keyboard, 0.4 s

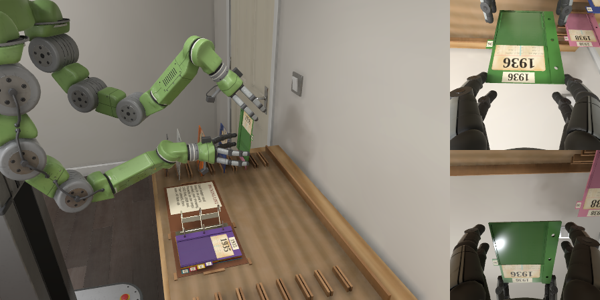R 43 523 1012, 97 6 25, -25 0 97, 126, tips 18 -75 146, 18 75 146, -18 74 146, -18 -75 146. L 84 370 1023, 65 74 17, -25 0 97, 122, tips 18 69 147, 18 -68 146, -18 -59 148, -18 59 148. Base. Camera 719, -1 46 89, 100 1 0

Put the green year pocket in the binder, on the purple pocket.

R> d9 r1 w4 j2 L> x15
